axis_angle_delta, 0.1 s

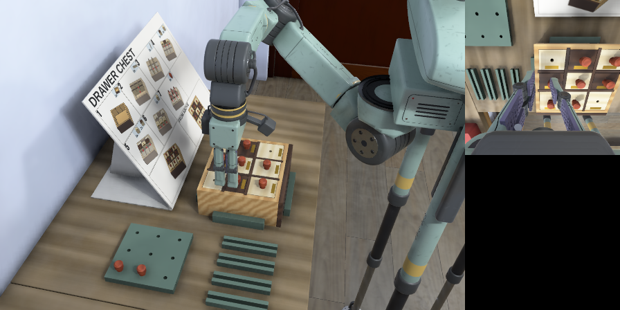R 523 173 123, 0 0 -100, 0 -100 0, 26. Base. Camera 383 802 720, 16 -74 -65, -98 -21 0

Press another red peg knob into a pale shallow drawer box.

position: 3.2 5.0 -0.8; rotation: -0.71 -0.62 0.33 0.1; gripper: 3.2
base: 0.0 0.0 0.0
